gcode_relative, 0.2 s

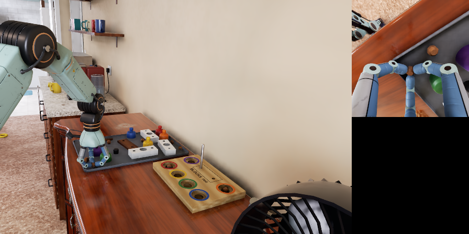R 281 444 973, 0 0 -100, 79 62 0, 15, tips 0 -15 133, 13 7 133, -14 8 133. Base. Camera 293 -527 1480, 29 91 -30, 96 -29 6

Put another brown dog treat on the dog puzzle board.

G91 G1 X0.0 Y0.0 Z0.0 A0.0 B0.0 C0.0 S0.0
M100 (thumb) 0.0 0.1 -1.9
M100 (index) -4.5 -3.2 -2.9
M100 (middle) 2.4 -2.3 -2.9
